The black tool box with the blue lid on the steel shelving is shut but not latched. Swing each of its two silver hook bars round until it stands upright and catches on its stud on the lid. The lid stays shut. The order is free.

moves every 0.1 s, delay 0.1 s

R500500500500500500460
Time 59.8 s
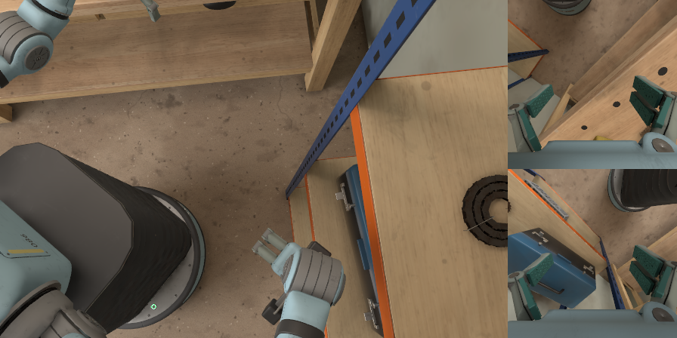C580 R521693242500600500422500562120e496613192 L436713383500600500422500562120e400674338

R506505496499499497460
R516514490498496493460
R526523485498493489460
R532529482497491487460
R533534482497490485460
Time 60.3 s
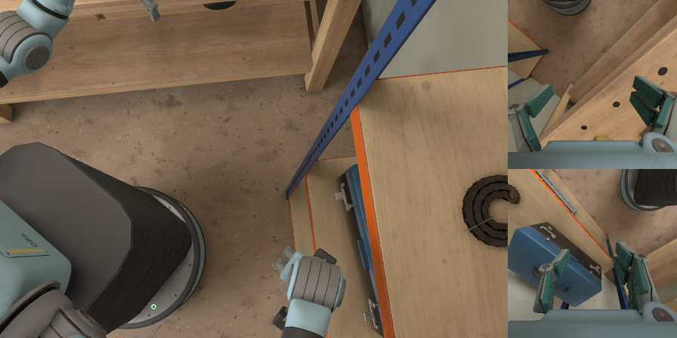C580 R528700238510599498418509557064e499620189 L436713383500600500422500562120e400673338

R532536483497490484464
R529536485497490483500
R527537485496490483500
R525540485496491483500e496555484
R523542484496492483500e490561484
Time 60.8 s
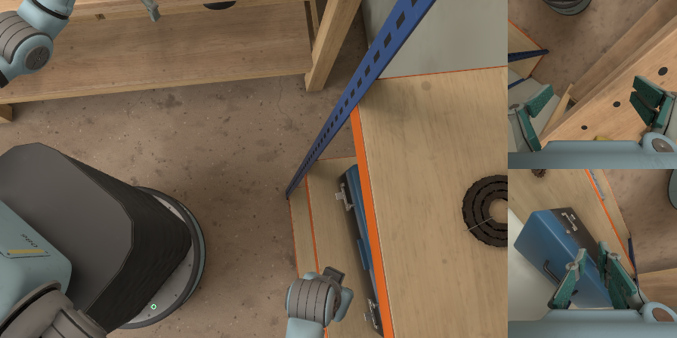C580 R544720230536593498415534540020e502645179 L436713383500600500422500562120e400674338

R520543482495493482500e483568484
R517543480494495481500e476571487
R513542479493497481500
R508542478492499482500
R505542477491500482500
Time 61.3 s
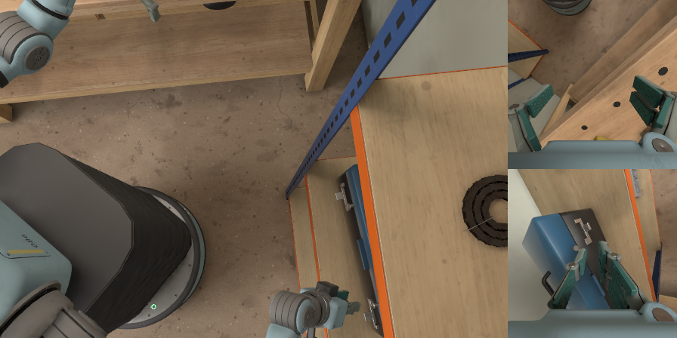C580 R553742220562579494426561528020e493677172 L436713383500600500422500562120e400673338

R502541479491500482500
R499539483491499483500
R498537489491498485500
R497530497494496489500
R498523503496495492500
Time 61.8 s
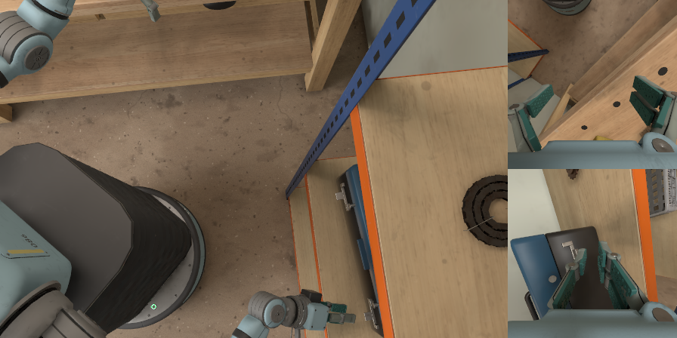C580 R555762211580558485445582516020e473705177 L436713383500600500422500562120e400673338

R498514503
R499506502499498498500
hold
hold
R516500498
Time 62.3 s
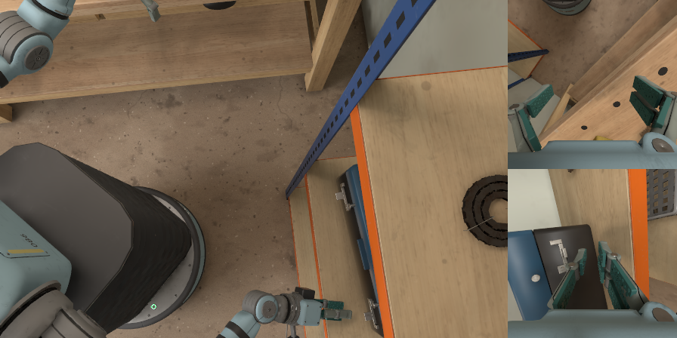C580 R554767212584553487449585511020e467711181 L436713383500600500422500562120e400673338

R530499496
R527496497
R514492498
R506487496
R503482494
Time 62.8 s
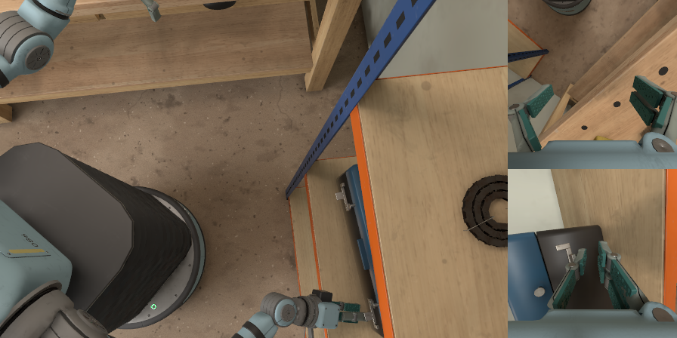C580 R564765211584553487448585512019e473710184 L436713383500600500422500562120e400673338

R501477498
R500475504
R499478510
R499483513
R498490511
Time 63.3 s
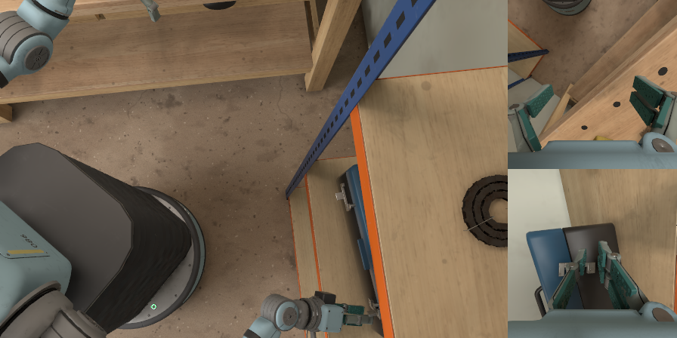C580 R564755212584553487448585512019e476704178 L436713382500600500422500562120e401673338

R496495506
R483498503
R470500505
R469502517500495498500
R475506532500489497500
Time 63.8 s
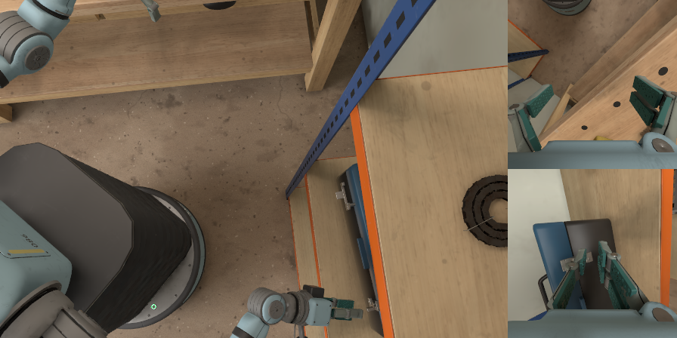C580 R556752216584553488449585511020e474704177 L436713383500600500422500562120e401673338

R481509543500486497500
R484510547500487498500
R485511550500487498500 L500500500
R486511552500487498500
R488511552500488498500
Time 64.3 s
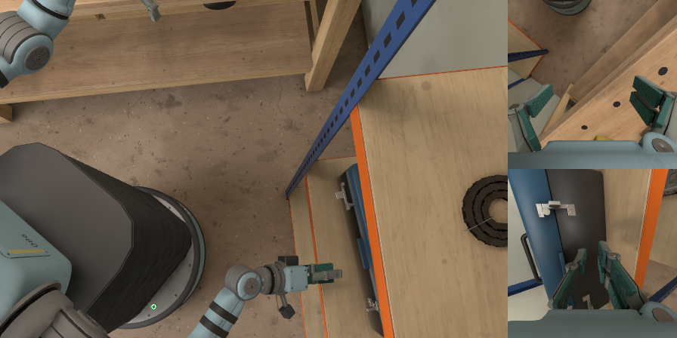C580 R547756236587549504451587501020e462716186 L436713383500600500422500562120e401674338

R489511552500488498500
R490512552499487498500
R492512552499486498500
R494512549500486499500
R496510543500487499500
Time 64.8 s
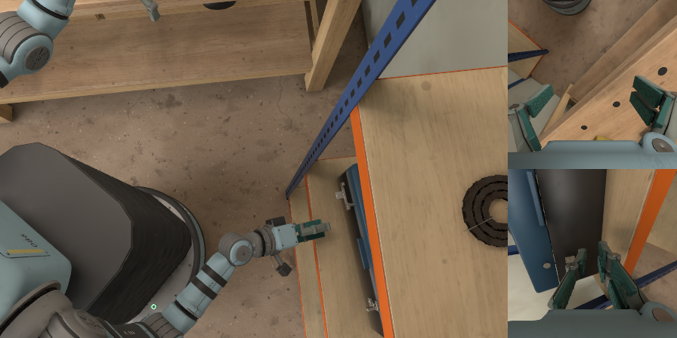C580 R542763265586545523457589488020e454724205 L436713383500600500422500562120e400674338

R498508533499489499500
R499506523499491499500
R500503511
hold
R499500501501499501500
